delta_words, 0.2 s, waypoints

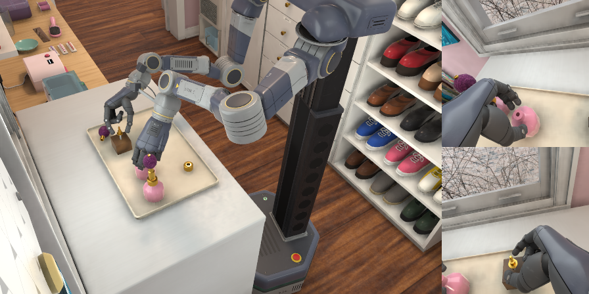R -288 860 938, 13 67 -73, -98 -2 -20, 17, tips 15 24 124, 15 69 126, 6 44 74, -10 40 66, -21 39 60. L -196 860 818, -20 98 7, 32 0 95, 35, tips 15 -22 125, 24 -72 126, 6 -71 125, -10 -40 66, -21 -39 59. Base. Camera 936, 2 70 71, 100 -3 0

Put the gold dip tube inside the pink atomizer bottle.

R right 0 close 1t500503500i499498500m500500499r500500499l500500500 L right 0 close 2t500497500i500503500m500502500r500500500l500500500
